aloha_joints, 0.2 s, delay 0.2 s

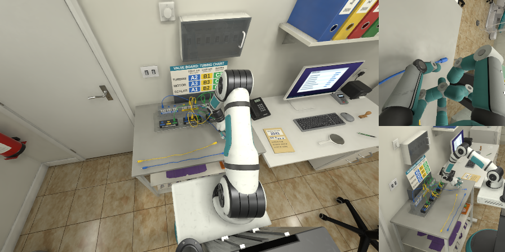R joints 11 55 97 -36 65 -129, 453 -209 913, -54 -43 -72, -76 63 19, 27, tips 0 -17 146, 26 -8 108, 16 21 108, -12 17 147, 20 7 93. Torso joints 795. Base. Camera 15 172 1732, 58 -12 -81, -20 -98 0
[0.190, 0.954, 1.695, -0.621, 1.128, -2.256, 0.17, 0.000, -0.017, 0.146, 0.026, -0.008, 0.108, 0.016, 0.021, 0.108, -0.012, 0.017, 0.147, 0.020, 0.007, 0.093, 0.795, 0.000, 0.000, 0.000]

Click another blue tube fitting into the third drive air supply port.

[0.242, 1.035, 1.589, -0.529, 1.208, -2.246, 0.18, 0.000, -0.018, 0.146, 0.026, -0.008, 0.109, 0.016, 0.022, 0.108, -0.012, 0.017, 0.147, 0.020, 0.007, 0.094, 0.795, 0.000, 0.000, 0.000]
